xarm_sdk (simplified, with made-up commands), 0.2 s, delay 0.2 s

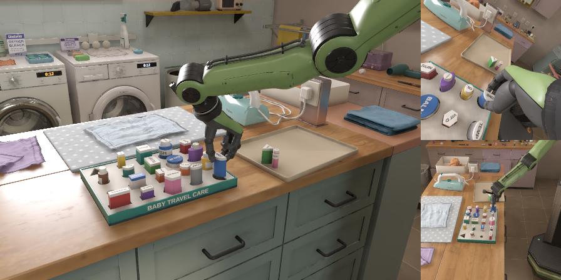R 423 -507 80, 10 -6 -99, -93 -35 -8, 17, tips 16 31 124, 24 63 125, 6 63 125, -10 43 56. Base. Camera 606 286 467, -18 -90 -39, -98 19 2
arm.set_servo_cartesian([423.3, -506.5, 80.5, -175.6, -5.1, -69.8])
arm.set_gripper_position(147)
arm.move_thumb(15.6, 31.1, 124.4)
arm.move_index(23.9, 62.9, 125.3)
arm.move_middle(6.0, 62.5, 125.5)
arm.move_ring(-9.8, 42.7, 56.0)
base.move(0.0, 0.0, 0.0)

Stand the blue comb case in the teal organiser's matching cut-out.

arm.set_servo_cartesian([423.8, -506.4, 78.1, -175.4, -5.1, -69.8])
arm.set_gripper_position(15)
arm.move_thumb(15.3, 42.1, 121.4)
arm.move_index(22.6, 58.2, 123.5)
arm.move_middle(5.6, 56.6, 123.5)
arm.move_ring(-9.8, 41.9, 56.5)
base.move(-0.1, 0.0, 0.0)
